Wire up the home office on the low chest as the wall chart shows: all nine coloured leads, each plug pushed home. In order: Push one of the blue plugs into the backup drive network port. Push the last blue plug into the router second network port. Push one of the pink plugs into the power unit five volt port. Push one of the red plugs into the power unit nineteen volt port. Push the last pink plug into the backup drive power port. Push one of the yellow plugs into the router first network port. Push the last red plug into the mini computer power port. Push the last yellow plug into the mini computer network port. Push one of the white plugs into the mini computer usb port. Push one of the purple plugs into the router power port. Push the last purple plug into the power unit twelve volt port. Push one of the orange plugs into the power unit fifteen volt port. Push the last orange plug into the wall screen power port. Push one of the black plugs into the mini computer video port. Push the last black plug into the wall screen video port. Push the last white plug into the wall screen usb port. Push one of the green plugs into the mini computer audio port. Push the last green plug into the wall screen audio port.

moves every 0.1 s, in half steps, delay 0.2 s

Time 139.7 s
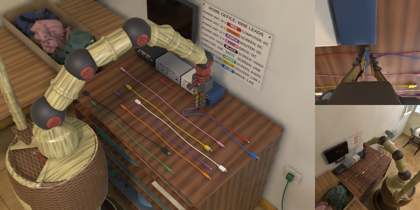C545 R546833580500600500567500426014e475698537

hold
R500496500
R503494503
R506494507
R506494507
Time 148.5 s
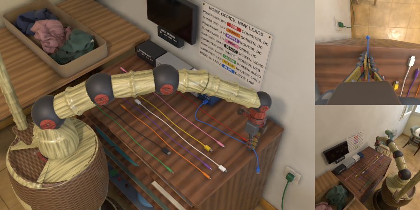C545 R597830516500600500433500426001e500722502

R483412510
R468424524
R453444539499502502500
R440474551499504502500
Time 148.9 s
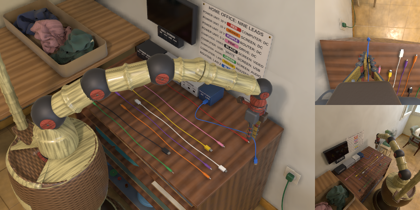C545 R594815518501600500433501426001e495709503

R433500557500504500500
R433520557500504500500
R434528555
R439534553502502501500
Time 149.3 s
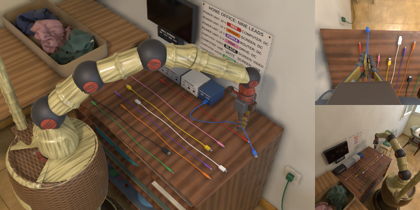C545 R581814529501600500431500428001e488699509

R442538552502504501500
R448540548
R452542543
R455540540500502500500
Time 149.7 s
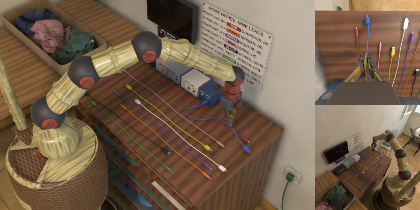C545 R569824541500600500429500430001e484697515

R456540538
R458538539
R459536537500502500500
R464530530
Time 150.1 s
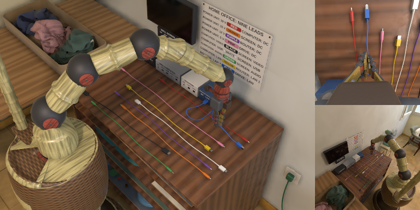C545 R562832548500600500428500430001e483698520

R474522522
R486508512
hold
hold
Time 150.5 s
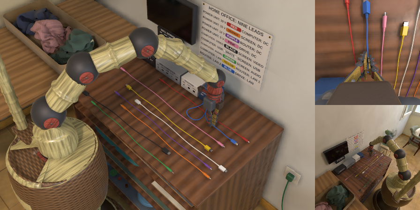C545 R557837553500600500428500431001e482699523

hold
hold
hold
hold
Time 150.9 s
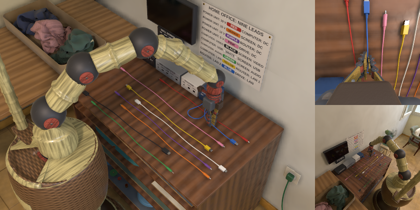C545 R557837553500600500428500431001e482699523

hold
hold
R496496498500500500522
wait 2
R497496501
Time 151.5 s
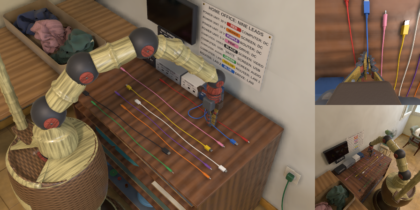C545 R556837553500600500428500431001e482699523

hold
hold
hold
hold
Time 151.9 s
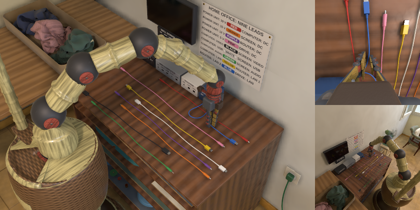C545 R556837553500600500428500431021e482699523

R498494499
R498480499
R502464494501500498520
R512452486
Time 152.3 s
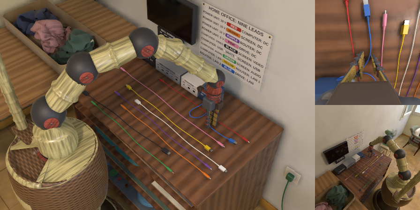C545 R556836553500600500428500431024e482699523

R524450473
R536458461
R548468448500502500500
R554486438499502502500
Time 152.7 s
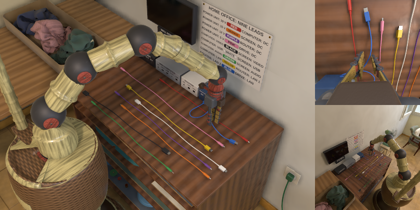C545 R561827548501600500428501431025e481695519

R558498433
R557506437500502500500
R548504446
R535500458
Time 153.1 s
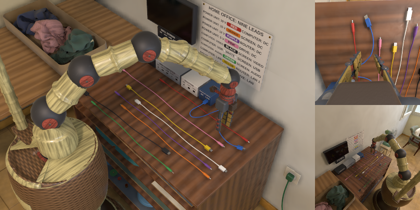C545 R573827535499600500427500432044e487701512

R522498472499502497500
R508498486
R502498496
hold
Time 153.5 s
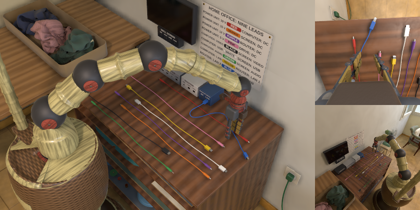C545 R579828529500600500426500433044e490704509

hold
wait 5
R506496485500510500500
R517498470500520500500
R530500448500536500500
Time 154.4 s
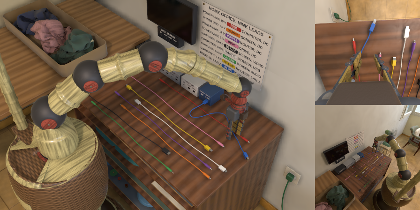C545 R579828528500600500426500433044e490704509

R538500434500546500500
R539500432500548500500
R534502440500542500500
R523508460498528499500
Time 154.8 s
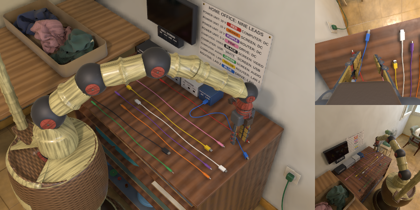C545 R586828517500600500411500455044e495710502

R509516478498516499500
R503512493
hold
R498494499
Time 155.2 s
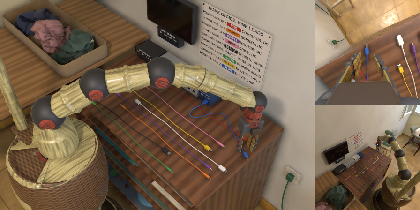C545 R590831510499600500404499472044e497715500

hold
hold
hold
R494496515501504498475
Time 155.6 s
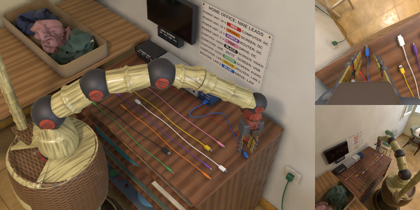C545 R591831510500600500404499472044e497715499

R487498531501510498500
R482498542500512500500
R483504541500510500500
R489514526500506500500
R494526510
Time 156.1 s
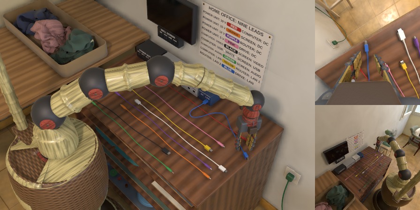C545 R589832516500600500402500478043e496713503

R497526501
R497518501501500498474
R497506501
hold
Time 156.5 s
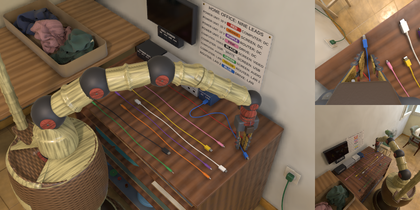C545 R588838518500600500402500480015e497716504

hold
R498492499
R496478498
R492456499
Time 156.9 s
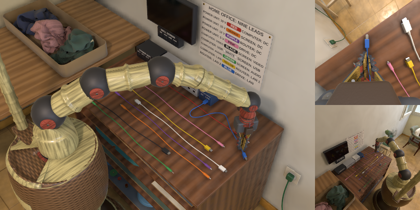C545 R588838518500600500402500480003e497716504

R485430500500498500500
R472412499499492502500
R447412497498478504500
R420426495498464506500
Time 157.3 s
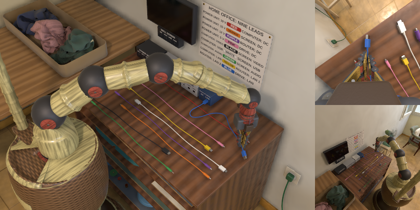C545 R586829518501600500402501479002e493707504

R396450495496450509500
R388468494496442509500
R383480495495438511500
R383482495494438510500
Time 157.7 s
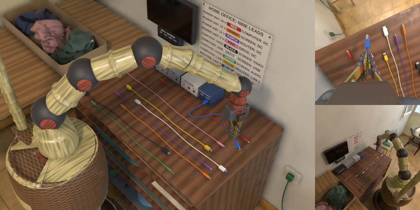C545 R567815517498600498415497448002e481689504

R383484501492438510500
R387486507489438511500
R393490518486438512500
R398494531484438513500
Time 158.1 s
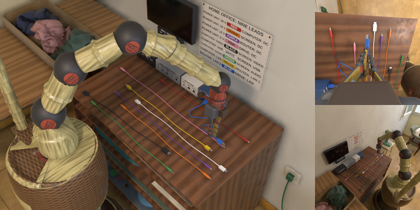C545 R544813517495599491445490417002e468677506

R405500545479440513500
R413504557476442512500
R421510569472444510500
R428512578470444509500
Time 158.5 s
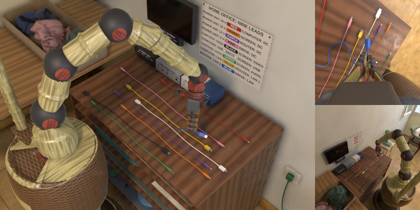C545 R525813526495597475484474405002e459672515

R432514584469444507500
R437514589469444502500
R443516591466446499500
R452520595465448496500
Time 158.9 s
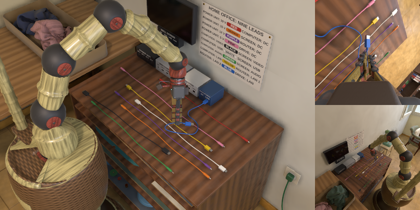C545 R511816543505589454523454414002e453676533

R469528600464450494500
R487532603465456490500
R507536603466462488500
R522538598467468486500
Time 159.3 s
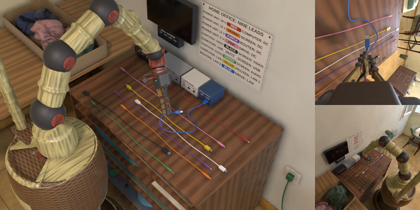C545 R504822564527573438546433441002e446688555

R527540587470472488500
R527536574475478487500
R520532550484484491500
R514528528491492496500
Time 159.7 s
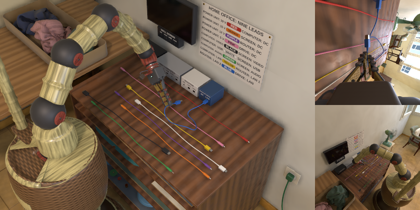C545 R508829581544558431549420465002e444709573

R508516508496496498500
hold
hold
hold
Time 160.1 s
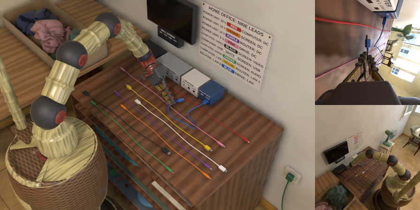C545 R511834587549551430548417473002e444717577

hold
Re506504507
hold
hold
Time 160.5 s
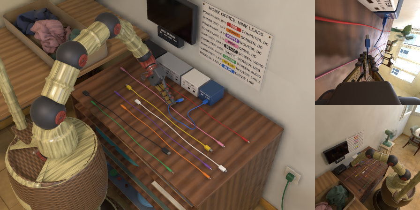C545 R511834587549551430548417473002e444717577

hold
hold
hold
hold
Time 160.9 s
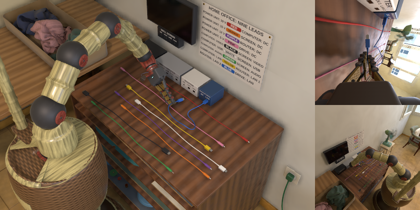C545 R511834587549551430548417473002e444716577

hold
hold
hold
R502496496
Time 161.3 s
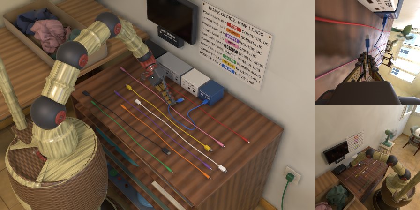C545 R511834586549551430548417473002e444716577

hold
hold
hold
hold
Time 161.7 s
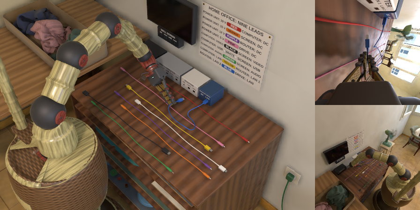C545 R511834586549551430548417473002e444716577

hold
hold
hold
hold
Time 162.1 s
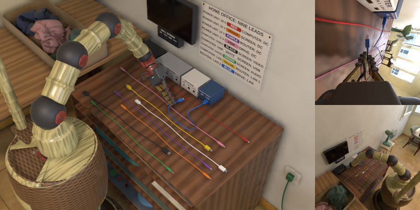C545 R511834586549551430548417473002e444716577

hold
hold
hold
R499498497500500500514
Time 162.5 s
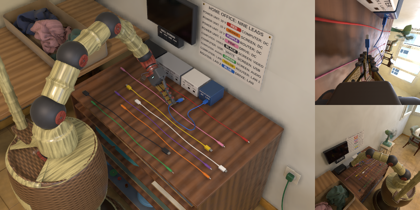C545 R511834586549551430548417473002e444716577

hold
hold
R501496498
hold
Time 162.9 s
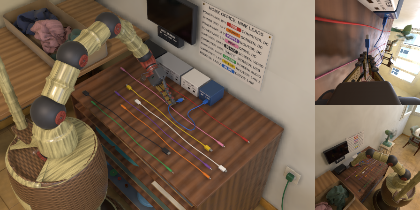C545 R511834586549551430548417473004e444717577

hold
hold
hold
R498496499
